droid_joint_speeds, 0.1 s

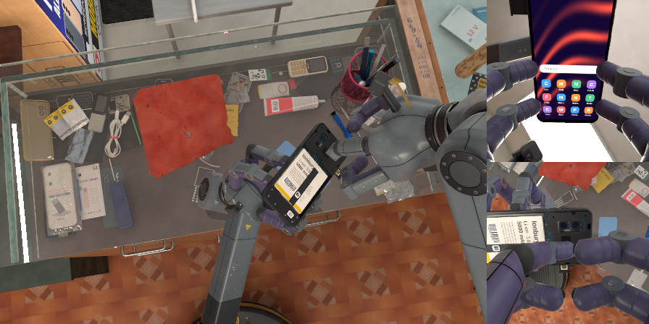R joints 92 -8 -55 60 94 -100 78, 620 257 1303, -19 44 -88, 97 -6 -24, 0, tips 0 -1 175, 22 15 131, -22 13 130, -22 -14 130. L joints 1 -9 20 101 -37 80 -58, 529 282 1277, 20 -43 88, 15 90 40, 55, tips 22 36 170, 22 -38 171, -22 -38 171, -22 40 171. Torso joints 715. Camera 406 291 1952, 17 11 -98, 58 -81 1

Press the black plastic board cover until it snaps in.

[-0.10, 0.04, -0.03, 0.18, -0.01, 0.03, 0.06, 1.00, 0.000, 0.000, 0.000, 0.000, -0.011, -0.006, 0.000, 0.000, 0.000, 0.000, 0.000, 0.000, 0.00, 0.00, 0.00, 0.00, 0.00, 0.00, 0.00, 0.73, 0.000, 0.000, 0.000, 0.000, 0.000, 0.000, 0.000, 0.000, 0.000, 0.000, 0.000, 0.000, 0.000]
